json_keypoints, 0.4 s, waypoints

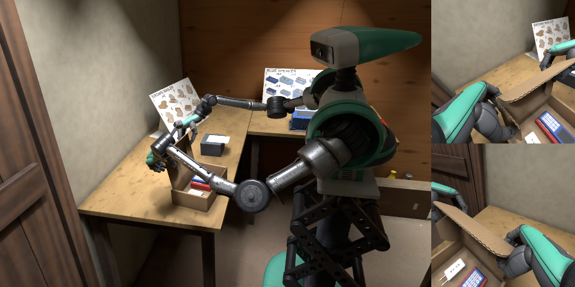R 615 -53 976, -15 47 -87, 97 23 -4, 2, tips 16 36 120, 20 55 122, 5 51 122, -12 57 122, -28 59 109. L 624 127 977, -17 -46 -87, -95 30 3, 40, tips 14 -7 124, 21 -66 126, 4 -58 126, -12 -54 122, -27 -56 109. Base. Camera 160 996 1572, 26 -85 -46, -96 -29 -1
{"right": {"points": [633.5, -109.8, 1080.0, 604.8, -55.4, 976.4, 626.1, -50.4, 975.4], "thumb": [16.2, 36.1, 120.2], "index": [20.1, 55.2, 122.1], "middle": [4.7, 50.8, 121.8], "ring": [-12.2, 56.8, 121.9], "little": [-27.5, 58.6, 109.1]}, "left": {"points": [644.5, 182.5, 1081.4, 594.7, 135.9, 978.2, 652.3, 117.7, 976.3], "thumb": [13.9, -6.6, 123.9], "index": [20.9, -66.4, 125.6], "middle": [3.8, -57.6, 126.0], "ring": [-12.3, -53.9, 121.8], "little": [-27.1, -55.6, 109.3]}, "base": [0.0, 0.0, 0.000]}

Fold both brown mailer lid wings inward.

{"right": {"points": [635.6, -110.4, 1080.3, 608.1, -55.8, 976.5, 627.6, -51.2, 975.7], "thumb": [14.8, 46.0, 118.3], "index": [20.2, 39.0, 119.2], "middle": [5.0, 38.1, 120.6], "ring": [-12.3, 46.5, 121.1], "little": [-27.8, 48.5, 109.3]}, "left": {"points": [646.2, 183.3, 1080.6, 613.1, 131.3, 976.8, 638.2, 123.6, 976.0], "thumb": [16.7, -35.0, 120.9], "index": [20.9, -54.4, 122.2], "middle": [4.7, -51.7, 123.2], "ring": [-12.3, -55.9, 121.8], "little": [-27.1, -57.6, 109.3]}, "base": [0.1, 0.1, 0.000]}
